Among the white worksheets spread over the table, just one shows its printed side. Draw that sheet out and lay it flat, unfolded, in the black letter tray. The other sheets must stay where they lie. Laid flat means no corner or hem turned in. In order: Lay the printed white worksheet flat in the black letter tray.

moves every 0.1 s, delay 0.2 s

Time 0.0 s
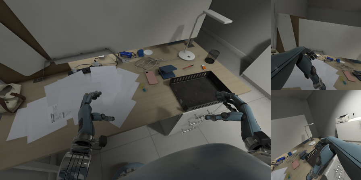C552 R581601311434554553562499578108t516523626i525655627m507655627r489656622l472656603e580570183 L467611316556564553555520419108t516477626i525345627m507345627r489344622l472344603e449608188

hold
R500502500 L500503500
R500509500e499508500 L500509500e500508500
R500517500e498516500 L500517500e500517500
R500522500e498520501 L500523500e500521500
R500526500e498520501 L500526500e502520499
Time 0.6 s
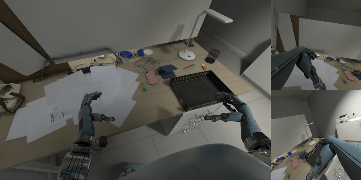C552 R581602310434554553562499578108t516523626i525655627m507655627r489656622l472656603e580569182 L467612315556564553555520419108t516477626i525345627m507345627r489344622l472344603e449606188

R500525500e499519501 L500525500e502519499
R500521500e499516501 L500521500e501519500
R500519500e500515501 L499519500e500519500
R500519500e500515501 L500519500e500519500
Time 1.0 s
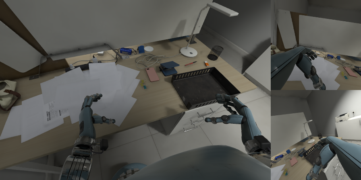C552 R582603309434554553562499578108t516523626i525655627m507655627r489656622l472656603e579568181 L468613314556564553555520419108t516477626i525345627m507345627r489344622l472344603e450606185

R500519500e500515501 L500519500e500519500
R500517500e500513500 L500516500e500519501
R499510500e500510500 L500510500e499517501
Re500504499 L500503500
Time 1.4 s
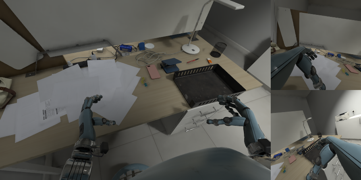C552 R582602307434554553562499578108t516523626i525655627m507655627r489656622l472656603e580565180 L468613312556564553555520419108t516477626i525345627m507345627r489344622l472344603e451605183

R500500500
hold
hold
hold
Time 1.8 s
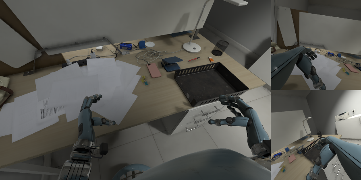C552 R583600306434554553562499578108t516523626i525655627m507655627r489656622l472656603e581564179 L469611311556564553555520419108t516477626i525345627m507345627r489344622l472344603e451606183

R493501502501498499500t500507501i500490500m500491500r500491500l501495503 L494501502500501502500t500493501i500510500m500509500r500509500l500505503
R485503505502497497500t500509502i500488500m500488500r500488500l500491503 L487503505500503505500t500491502i500512500m500512500r500512500l500509503
R472505511503494494500t500511500i500488500m500488500r500488500l500489502 L475505510500506509500t500489500i500512500m500512500r500512500l500512502
R460507516504491492500t500510500i500488500m500488500r500488500l500488500 L465506515500509512500t500489500i500512500m500512500r500512500l500512500
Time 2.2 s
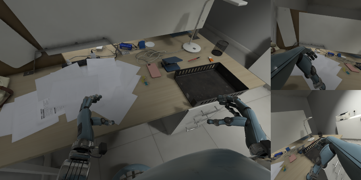C552 R581601307434554552561497579106t516526627i525649628m506650627r489650623l473652606e581565179 L467611312555565553553521418106t516474627i525351628m506350627r489350623l472348606e449606183

R452509520504489491500t500511500i500488500m500488500r500488500l500489499 L456505518500511515500t500489500i500512500m500512500r500512500l500511499
R449509521505488490500i500488500m500488500r500488500l500489499 L452504520500512518500i500512500m500512500r500512500l500511499
R447509521505487490500i500488500m500488500r500488500l500489500 L451503520501512518500i500512500m500512500r500512500l500511499
R447510521505487490500t500505499i500495500m500490500r500490500l500495500 L451504520501512518500t500495499i500505500m500510500r500510500l500505500
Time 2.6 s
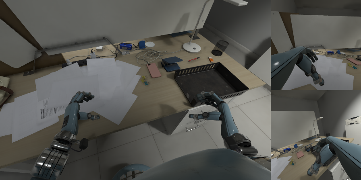C552 R563605314434559547549485586078t516538630i525633627m506633627r489634622l473636606e576576184 L451614318548575545535530411078t516462630i525367627m506367627r489366622l473365606e424602191

R447509521505487490500t500507500i500495500m500495500r500495500l500495500 L451508520500512518500t500493500i500505500m500505500r500505500l500505500
R447509521505487490500t500511500i500496500m500497500r500497500 L452512519500512518500t500489500i500504500m500503500r500503500
R447509521505487490500t500511500l500497500 L454516518500511517500t500489500
R448510520505487490500t500499500r500499500 L456520517500511516500t500501500r500501500
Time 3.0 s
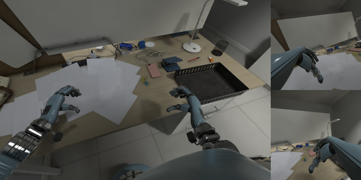C552 R539609323436566540528472592060t516546628i525624627m506623627r489623622l473627606e572590194 L429618327534586538509537408060t516454628i525376627m506377627r489377622l473374606e396584202

R448510520505487490500t500503500i500495500m500497500 L459523516500510515500t500497500i500505500m500503500
R447509521506487489500t500501500i500499500m500499500 L464524514500508514500t500499500i500501500m500501500
R447510521505487489500t500508500i500497500m500498500 L472522511500506511500t500492500i500503500m500502500
R447510521505487490500t500503499i500503500m500501500 L479518508500505508500t500497499i500497500m500499500
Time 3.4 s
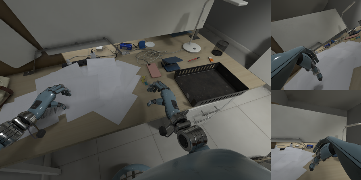C552 R516613331440572534505461592051t516552628i525619627m506620627r489622622l473625606e568601209 L409627334518592534484537408050t516448628i525381627m506380627r489378622l473375606e385569216

R447511520505487490500t500502500i500499500m500499500 L486512505500504505500t500498500i500501500m500500499
R447511520505488490500i500502500m500501500 L492507503500502503500i500498500m500499500
R447511521505488490500m500501500 L497503502499500502500m500499500
R448512521505487490500i500502500 Li500498500
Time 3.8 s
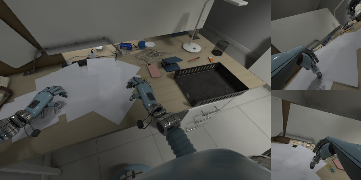C552 R493618340446579529481455587046t516557628i525619627m506620627r489622622l473625606e564610228 L400634337511594533474535410046t516443628i525381627m506380627r489378622l473375606e384568224

R448513520506487490500 Lt500500499
R448513520506488490500t500500499
R448513520505488490500
R448513521505488490500
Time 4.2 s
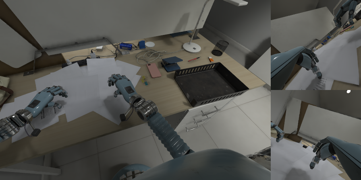C552 R469623349453584526458452577047t516557628i525621627m506621627r489622622l473625606e557613250 L400634337510594532473534410048t516443628i525379627m506379627r489378622l473375606e384568225

R451514520505489490500
R455513518505490491500t500499500
R462511515503491493500 L500500499
R471508512502493494500
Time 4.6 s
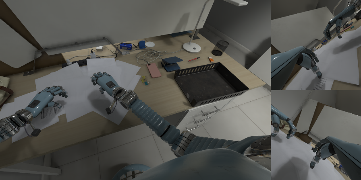C552 R447629357462589526438455564046t516558627i525621627m506621627r489622622l473625606e548610272 L400635337510594532473534410046t516442627i525379627m506379627r489378622l473375606e384568225

R482506509502495496500
R489504506501497498500
hold
hold
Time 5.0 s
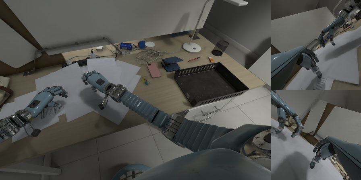C552 R436632362467591526429458556047t516557627i525621627m506621627r489622622l473625606e540603286 L400635337510594532473534410046t516442627i525379627m506379627r489378622l473375606e384568225

hold
hold
R500504501 L500502501
R499508501 L500505502
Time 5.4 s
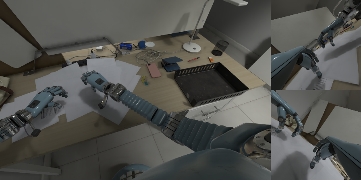C552 R435633363467591526428458556047t516557627i525621627m506621627r489622622l473625606e539602288 L400635337510594532473534410046t516442627i525379627m506379627r489378622l473375606e384568225

R499512502 L500510503
R499516503 L499512503
R499514503 L500512503
R499509502500501500500 L500509502500499500500
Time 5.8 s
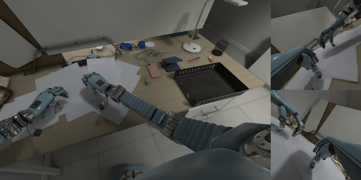C552 R435637363467591526428458556047t516557627i525621627m506621627r489622622l473625606e538602288 L400638338510594532474534410046t516442627i525379627m506379627r489378622l473375606e385569226

R501506500 L502505498
R501506500 L503504494
L508504485500499500500t500503500
Rt500498500 L513504474500498500500
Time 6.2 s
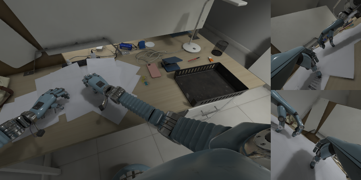C552 R434639364467591526429458556046t516558627i525621627m506621627r489622622l473625606e536602289 L400640338510594533474534410045t516441627i525379627m506379627r489378622l473375606e387572228

L516504468500498500500t501504500
L517504466500497500500t501505500
L517504465500497500500
L519504465500497500500t501505500
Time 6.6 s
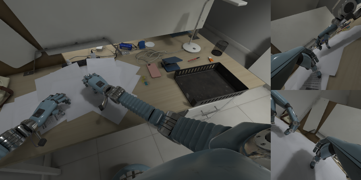C552 R434639364467591526429458556046t516558627i525621627m506621627r489622622l473625606e536601289 L406640328508594533476534409045t516441627i525379627m506379627r489378622l473375606e387574217

Rt500497500 L523504467500496499500t501505500
L527505469500494499500t501505500
L531505471500491500500t501505500
L534505473500489500500
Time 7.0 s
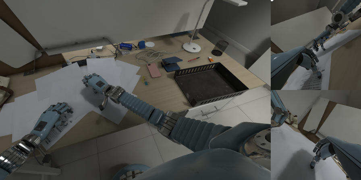C552 R434639364467591526429458556047t516558627i525621627m506621627r489622622l473625606e536601289 L414640314506594534482534408046t516442627i525379627m506379627r489378622l473375606e392578200

Rt501497500 L535505474500488499500t501505500e553529461
L534505475500488499500e557525465
L526504477500491500500t501505500e550516470
R501504500t501498500i500499500r500499500l500499500 L516504480500495500500e536507477
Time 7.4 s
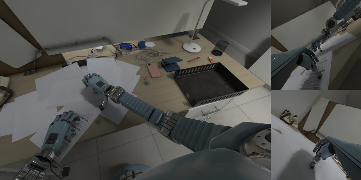C552 R434639364467591526429458556047t516557627i525621627m506621627r489622622l473625606e536601289 L429640303501594534497534406047t516443627i525379627m506379627r489378622l473375606e410589183

R501494500 L508503487
R502482498t500499500r500495500l500495500 L502499492
R505474489501499502500t499501500m500499500r500499500l500499500 L495485495500499500500
R510476476502497503500l500501500 L487471495
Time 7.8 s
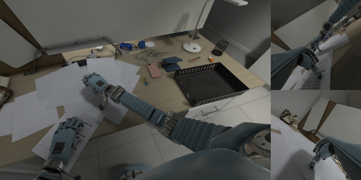C552 R434637364467591526429458556047t517557628i525620627m506621627r489621622l473624606e537602289 L435640296499594534503534406048t516444628i525379627m506379627r489378622l473375606e424593173

R517487463503496505500r500502500 L475467496501499500500t500499500
R522498454503495506500t500501500 L463473497501499500500t499497500
R524503450503494506500 L455478497502498500500
R524504449503494506500 L452480497502498500500
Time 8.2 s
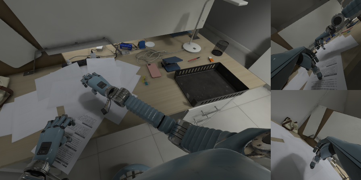C552 R440629352461588527429453552046t516557628i525620627m506620627r489620622l473623606e545606282 L426629294498594535504535406050t517446628i525379627m506379627r489378622l473375606e418586170

R524504448503494507500 L451481497502498500500
R523504448503494507500 L451482498502497501500
R523504449503494506500 L451482498502497501500
R524504449503494506500 L451482497501497501500
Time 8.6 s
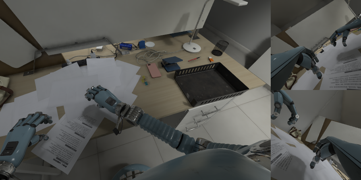C552 R450630330451582528430443543045t516558628i525620627m506620627r489621622l473623606e562610267 L405620293498593537507537407048t516443628i525379627m506379627r489378622l473375606e406573169

R524504449503494506500 L452482497501497501500
R524504448503493506500 L455483497502498500500
R523504449503493506500 L465487498502498500500
R522504452503494506500 L477491499
